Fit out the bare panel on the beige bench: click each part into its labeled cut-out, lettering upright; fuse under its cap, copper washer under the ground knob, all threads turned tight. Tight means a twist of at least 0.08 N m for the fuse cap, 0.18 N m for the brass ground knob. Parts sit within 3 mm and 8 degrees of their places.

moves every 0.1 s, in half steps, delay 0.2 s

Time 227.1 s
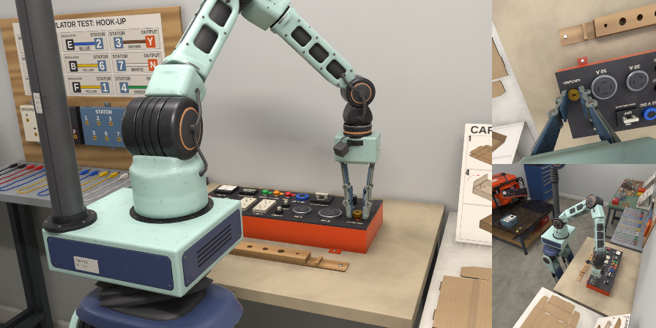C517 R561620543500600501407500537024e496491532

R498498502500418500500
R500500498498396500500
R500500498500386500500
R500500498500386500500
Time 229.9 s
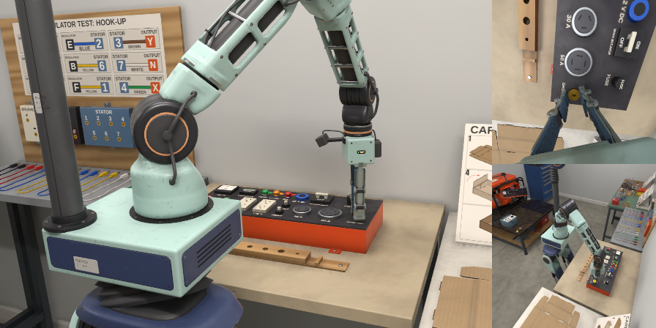C517 R560619543500600501507499600025e527487491

R500500500500612500500
R500500500500614500490
R500500500498614500500
R500500500498614500500
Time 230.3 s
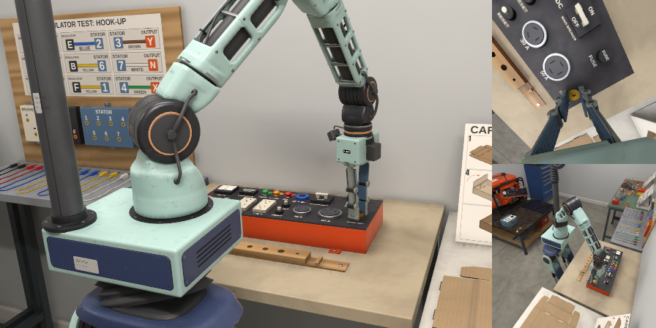C517 R560619543500600501566499575024e523485497

R500500500498614500500
R500500500500612500500
R500500500500614500500
R500500500500616500500
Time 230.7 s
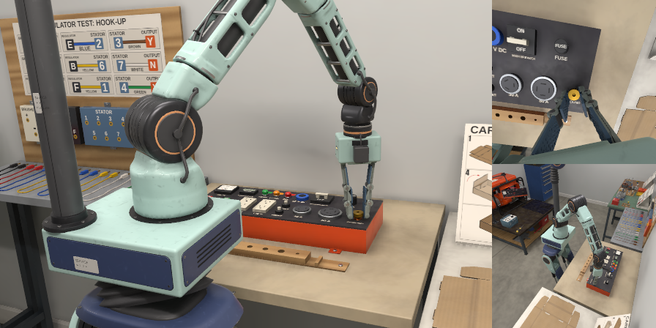C517 R560619543500600501600500499024e518484504

R500500500500614500500
R500500500500612500500
R500500500500614500500
R500500500500614500500
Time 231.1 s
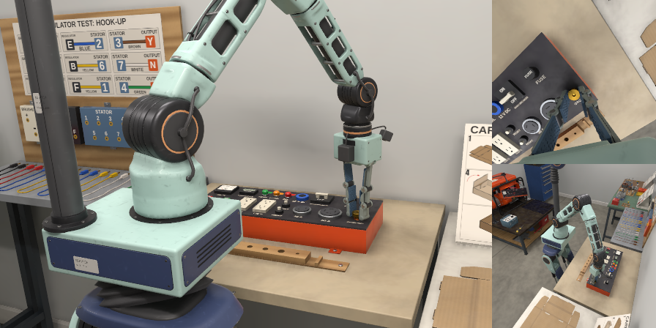C517 R560619543500600501565501424024e513484511

R500498502500614500500
R500498502500612500500
R500498502500612500500
R500498502500614500500
